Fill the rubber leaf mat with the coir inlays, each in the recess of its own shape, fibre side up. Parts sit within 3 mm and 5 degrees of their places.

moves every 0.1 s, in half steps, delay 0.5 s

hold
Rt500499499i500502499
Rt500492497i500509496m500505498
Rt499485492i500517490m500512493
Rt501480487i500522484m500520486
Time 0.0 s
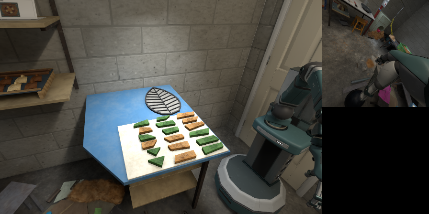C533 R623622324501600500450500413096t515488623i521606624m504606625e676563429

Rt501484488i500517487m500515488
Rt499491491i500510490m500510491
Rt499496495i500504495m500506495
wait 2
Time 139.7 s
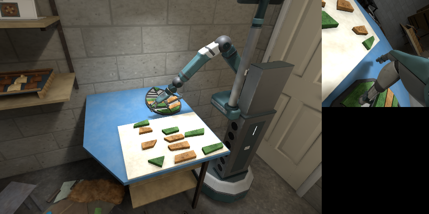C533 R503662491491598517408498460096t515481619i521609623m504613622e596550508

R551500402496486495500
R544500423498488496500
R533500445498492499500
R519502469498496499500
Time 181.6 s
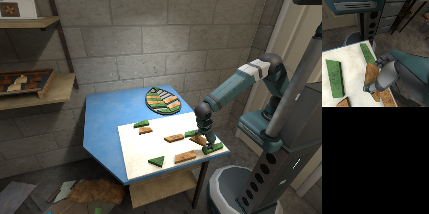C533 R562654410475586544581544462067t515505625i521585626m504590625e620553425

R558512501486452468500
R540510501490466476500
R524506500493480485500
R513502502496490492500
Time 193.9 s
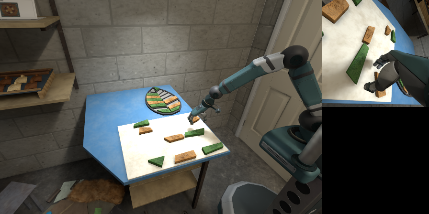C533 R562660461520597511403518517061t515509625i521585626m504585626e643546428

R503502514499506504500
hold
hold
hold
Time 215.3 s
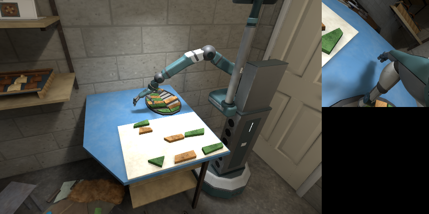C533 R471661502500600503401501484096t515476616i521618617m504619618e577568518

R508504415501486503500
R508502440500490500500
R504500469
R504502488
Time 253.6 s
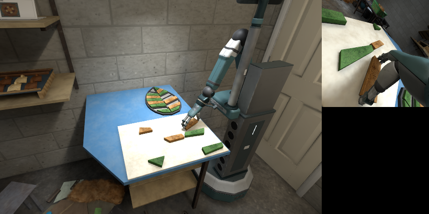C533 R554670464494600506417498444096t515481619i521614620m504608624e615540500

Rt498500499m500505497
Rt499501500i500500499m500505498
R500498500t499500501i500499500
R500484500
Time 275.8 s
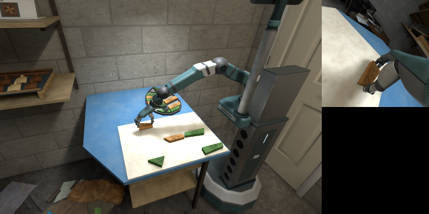C533 R480660454498600507405500468072t515505625i521594626m504590625e587571482

R560498588502512494500
R564498583501512496500
R564498576502512497500
R561500569501510496500
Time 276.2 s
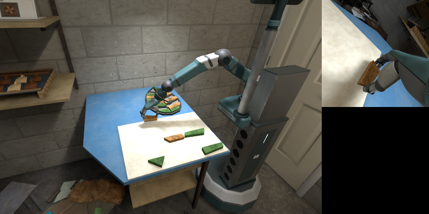C533 R488658473501600508403503478072t515505625i521594626m504590625e593561490

R549502551501508496500
R535500534
R518500520501502498500
hold
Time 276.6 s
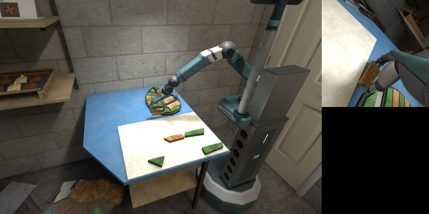C533 R501658491504600508401506486072t515505625i521594626m504590625e600552496

hold
hold
hold
B506500500
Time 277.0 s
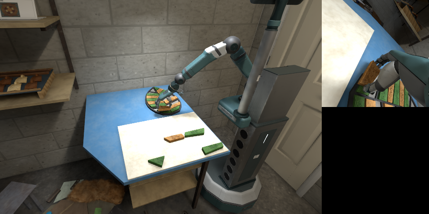C533 R511658500507599509401507491072t515505625i521594626m504590625e605548499

B516500500
B528500500
B539500500
B548500500
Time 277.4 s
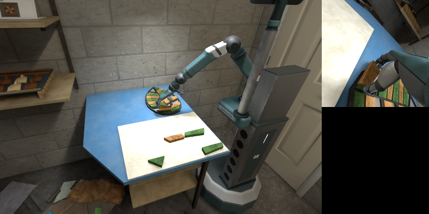C533 R511658501507599509401508492072t515505625i521594626m504590625e605549499

B556500500
B562500500
B567500500
B569500500
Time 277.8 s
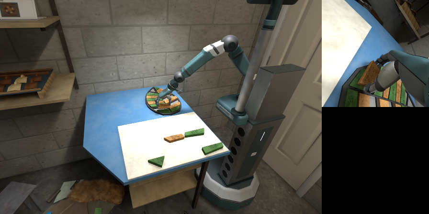C533 R508658510507599509401508492072t515505625i521594626m504590625e601549509

B569500500
B567500500
B562500500
R501498498 B556500500
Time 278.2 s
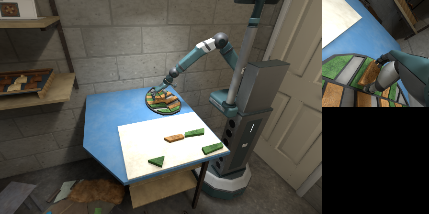C533 R500658534507599509401508492072t515505625i521594626m504590625e593549533

B549500500
B540500500
B529500500
B517500500
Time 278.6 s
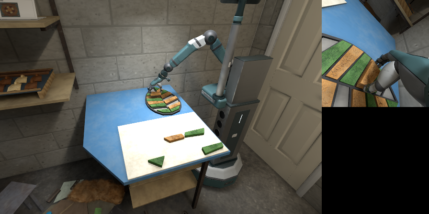C533 R491658561507599509401508492072t515505625i521594626m504590625e584549560

hold
hold
hold
hold
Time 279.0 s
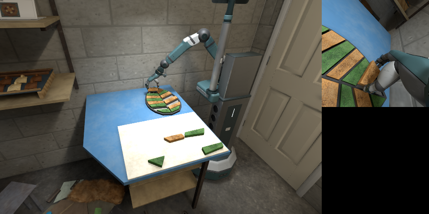C533 R485658578507599509401508492072t515505625i521594626m504590625e579549576

hold
hold
R502508501
R501516503
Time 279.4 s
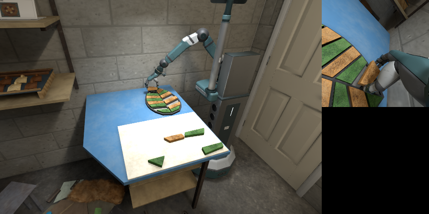C533 R485658579507599509401508492072t515505625i521594626m504590625e578549578

R499520504500502500500
R499516504
R501510503
hold
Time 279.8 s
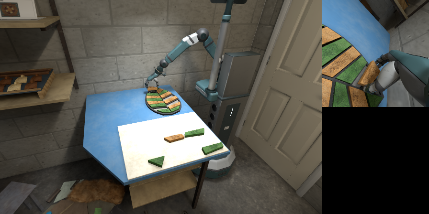C533 R485659579507599509401508492072t515505625i521594626m504590625e578549578

hold
hold
hold
R500506500
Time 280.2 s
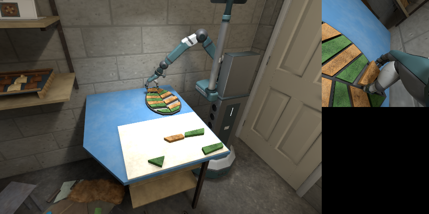C533 R485662580507599509401508492072t515505625i521594626m504590625e576550578

R500516500
R500520500
R500520500
R501518498
R501516498t500507500i501494500m500499500
R500510500t500502500i500498500
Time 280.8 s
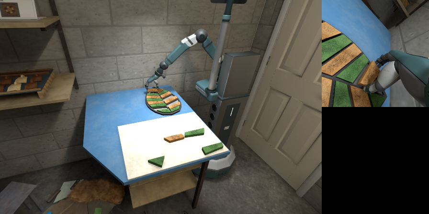C533 R485664580507599509401508492072t515505625i521594626m504590625e576551578

Rt500499500i500501500m500501500
Rt500497500i500503500m500504500
Rt500495500i500504501m500506500
Rt500493500i500504501m500507500
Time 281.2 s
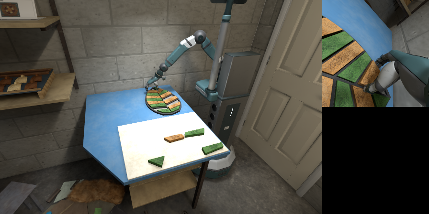C533 R485668579507599509401508492072t515504625i521594626m504590625e574553578

Ri500501500
Ri500499499
R500498500i500499499
R500490500i500502498
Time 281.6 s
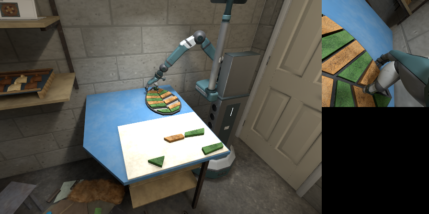C533 R485668580507599509401508492080t515501625i521598626m504594626e573553578

R500480500i500503498
R500472500i500505497
R500468500i500504498
R500472500
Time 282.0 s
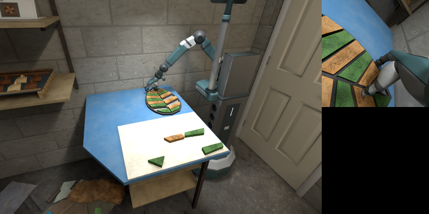C533 R485668580507599509401508492086t515496624i521595627m504598626e573553578

R503480499
R503488499
hold
R500500500
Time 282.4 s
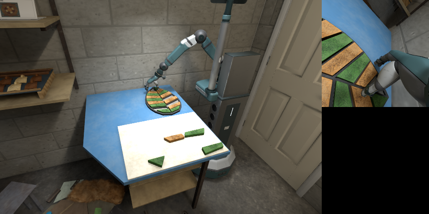C533 R484663580507599509401508492087t515495624i521597626m504598626e576551578

hold
hold
B497500500
B491500500
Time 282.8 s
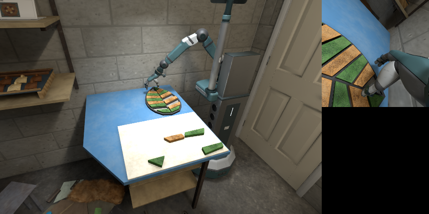C533 R485660579507599509401508492087t515495624i521598626m504598626e578549578

B484500500
B477500500
B470500500
B464500500
B458500500
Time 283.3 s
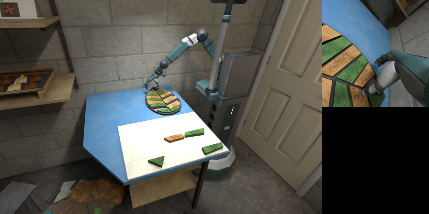C533 R485660578507599509401508492087t515495624i521598626m504598626e578549577

B453500500
B448500500
B443500501
B438500501
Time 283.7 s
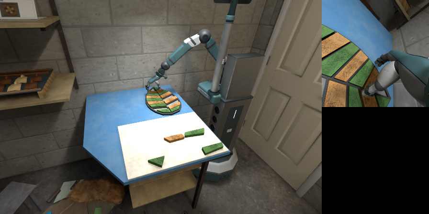C533 R489660567507599509401508492087t515495624i521598626m504598626e582549565

B434500500
B432500500
B429500500
B427500500
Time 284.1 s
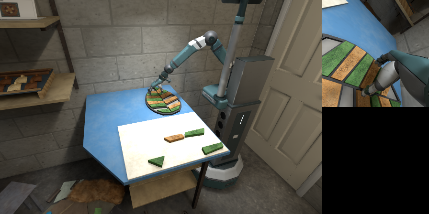C533 R496660547507599509401508492087t515495624i521598626m504598626e588549545

B425500500
B424500501
B424500501
B425500500
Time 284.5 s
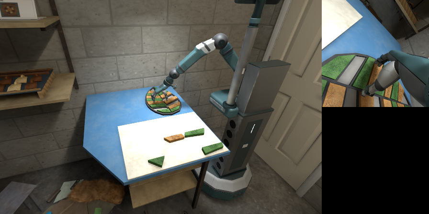C533 R505660520507599509401508492087t515495624i521598626m504598626e597549518

B425500500
B427500500
B429500501
B432500500
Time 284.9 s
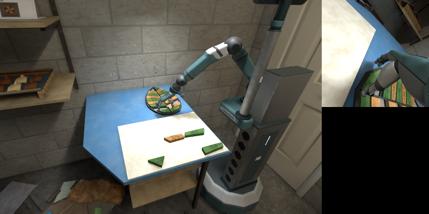C533 R515660489507599509401508492087t515495624i521598626m504598626e608549488

B435500500
B439500500
B443500501
B448500500
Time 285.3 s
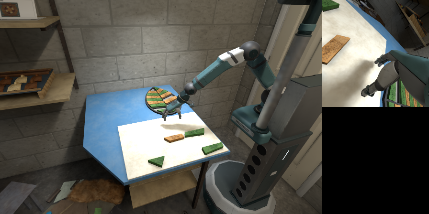C533 R525660460507599509401508492087t515495624i521598626m504598626e617549459

B453500500
B459500500
B466500500
R499500502 B472500500
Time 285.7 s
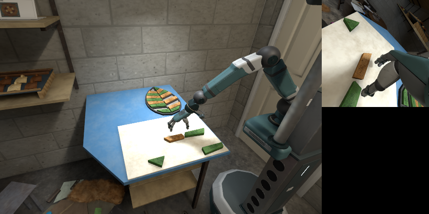C533 R533660435507599509401508492087t515495624i521598626m504598626e626549434

B478500500
B484500500
B491500500
hold
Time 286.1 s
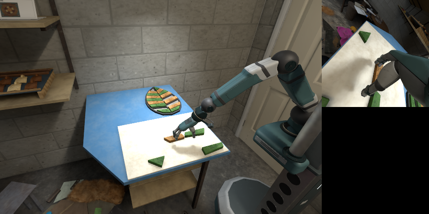C533 R539660418507599509401508492087t515495624i521598626m504598626e632549417

hold
hold
hold
R519502501502498501500t501495500i500505500m500505500
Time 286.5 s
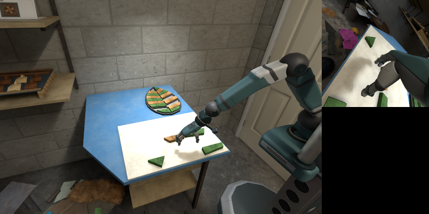C533 R541660412507599509401508492087t515495624i521598626m504598626e634549411

R540506501503496502500t501486495i500517494m500517495
R567510502505492506500t501479490i500522488m500522489
R584510502507490507500t502479488i500518489
R597512504508490506500t500486491i500512491m500512492
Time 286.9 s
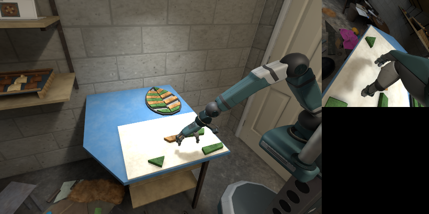C533 R541660412507599509401508492087t515495624i521598626m504598626e634549411

R600512504508490506500t501493495
R595510503508490506500t500498498
R587508502507492505500t499499499
R566506500505494503500
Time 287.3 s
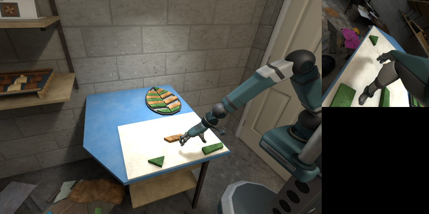C533 R553662412503599513401504487096t516475616i521619616m504619617e641544411

R543504501
R522502500
hold
hold
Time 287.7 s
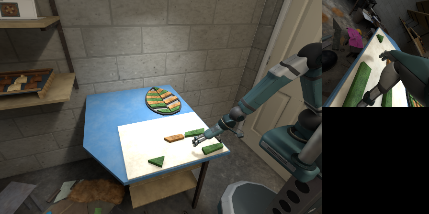C533 R573664413497598518402500481096t516468611i521625611m504625613e651538410

hold
R500510500503498499500
R502520501
R499526502502498501500
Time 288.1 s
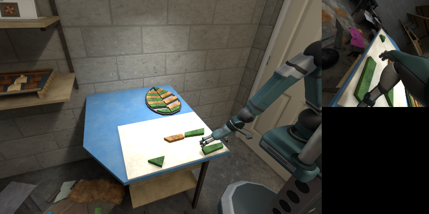C533 R579665413496598519402500479096t515468611i521625611m504625613e654537410

R499528502
R500526500
R503520499
R503510499
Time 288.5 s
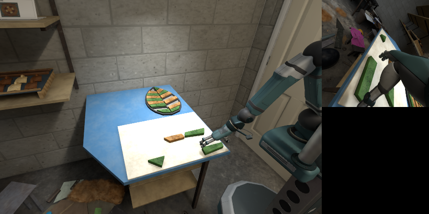C533 R579667413496598520402500478096t515468611i521625611m504625613e652538410

R500504500
hold
Rt500504503i500494505m500494505
Rt500511507i500488509m500488509
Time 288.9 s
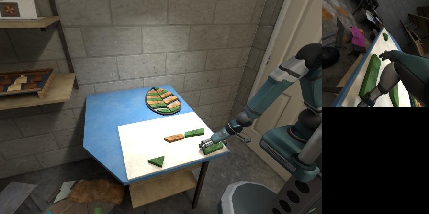C533 R579672413495598521402500478096t515468611i521625611m504625613e647540411

Rt500512508i500487509m500488509
Rt500508505i500499500m500494504
Rt500500499i500496502m500499499
Rt500501499i500493503
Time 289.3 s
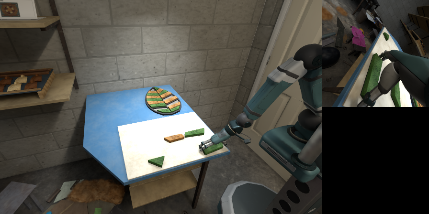C533 R579672413495598521402500478096t515469612i521624612m504624614e646541411

Rt500504500i500490504m501496499
R502500501t500505502i500492503
Rm500497501
hold
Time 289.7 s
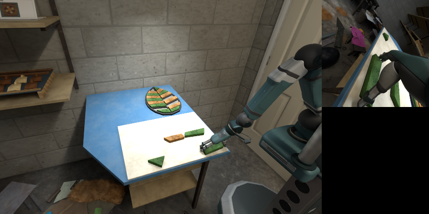C533 R578672413495598521402499478096t515474616i521620616m504618620e646541411

Rt499503501
Rt498502501
hold
R500496500
R500478500
R498460499498502499500
R498452489487514491500
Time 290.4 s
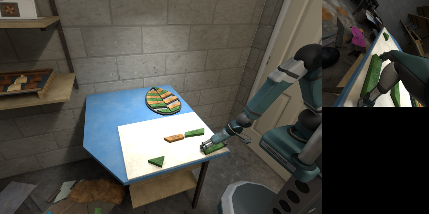C533 R579672413495598521402500478096t516476616i521618617m504617619e647541411

R497454476474530482500
R496460463466544476500
R498468457462554471500
R496472456463560469500
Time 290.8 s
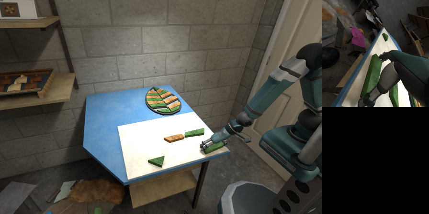C533 R578668413495598520402500478096t515476616i521618617m504617619e650538410

R496474456468562468500t500501500i500492504m500496501
R497476459471564468500
R499478460476568468500
R499480463481568467500
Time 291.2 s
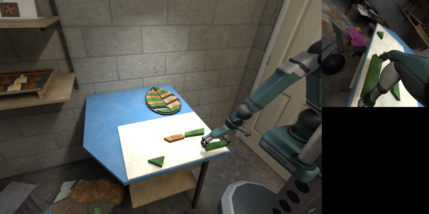C533 R579660406514599496401514506096t515476616i521618617m504617619e656536409

R500484466486568468500
R497488469491570467500
R498490472496572468500
R498496474500570468500
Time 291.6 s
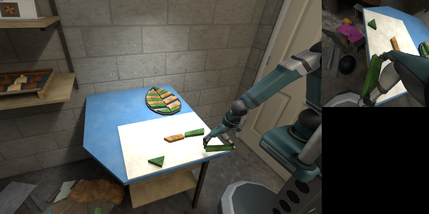C533 R579654396527590466419540544096t516476616i521618617m504617619e655536407

R499500477506570470500
R499506480512570469500
R501510481516570470500
R501514484521570470500
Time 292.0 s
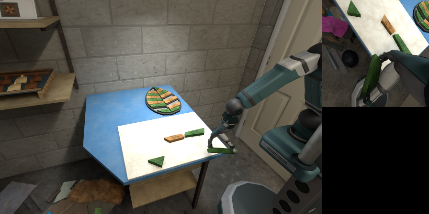C533 R578651388524581446461559571096t516476616i521618617m504617619e650539405

R504516488525568474500
R505520489530566475500
R508524491534564475500
R510526492536560476500
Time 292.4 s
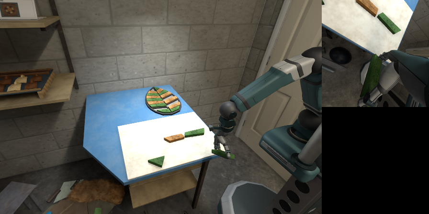C533 R578652384513581442514556582096t516476616i521618617m504617619e643543401

R510526492536552479500
R508520496529538486500
R507512497520526492500
R504506501511514495500
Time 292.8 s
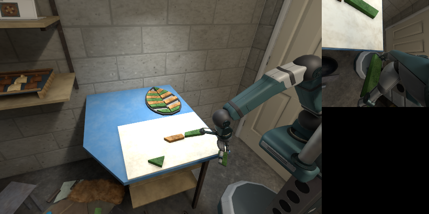C533 R578657382504590456561532572096t516476616i521618617m504617619e634550397

R503502502504506498500
R500500500
R500500500500500500500
R500500500
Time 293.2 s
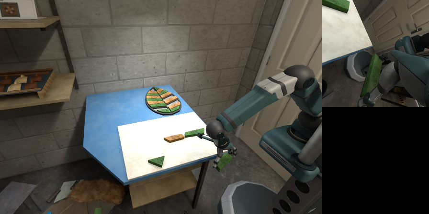C533 R580661381504597475583511555096t516476616i521618617m504617619e628556393

hold
hold
B503500500
B509500500
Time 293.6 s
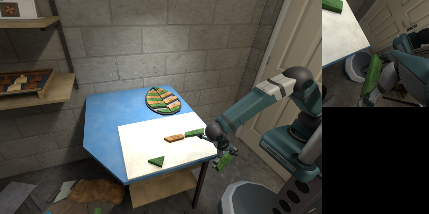C533 R581661381504597478584508553096t516476616i521618617m504617619e627557393

B515500500
B522500500
B528500500
B534500500
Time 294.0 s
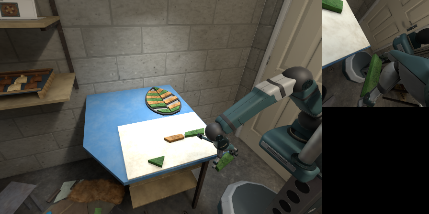C533 R580661382505597478584508553096t516476616i521618617m504617619e627557393

B539500500
B545500500
B550500500
B555500500
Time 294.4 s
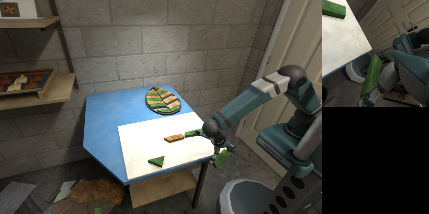C533 R578661389504597478584508553096t516476616i521618617m504617619e625557401

Rt498500500i499492503m501495501 B560500500
B564500500
B567500500
B569500501
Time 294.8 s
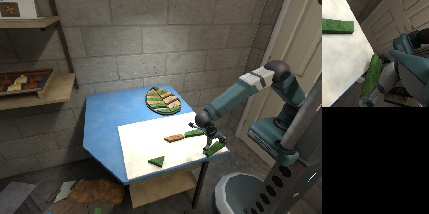C533 R572661407504597478584508553096t516476616i521618617m504617619e619557419

B571500501
B574500500
B576500500
B576500500
